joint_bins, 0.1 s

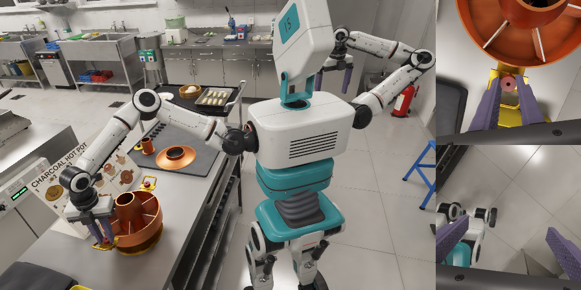R joints -16 115 54 118 -50 106 -131, 299 -309 329, 0 0 -100, 0 -100 0, 128. L joints 153 53 67 81 49 68 -141, -60 717 154, 0 0 -100, -14 -99 0, 24. Torso joints 379. Base. Camera -675 431 859, 81 -15 -57, -24 -97 -8

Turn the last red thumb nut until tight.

128 128 128 128 128 128 128 255 129 128 128 128 127 128 124 79 128 128 128 128
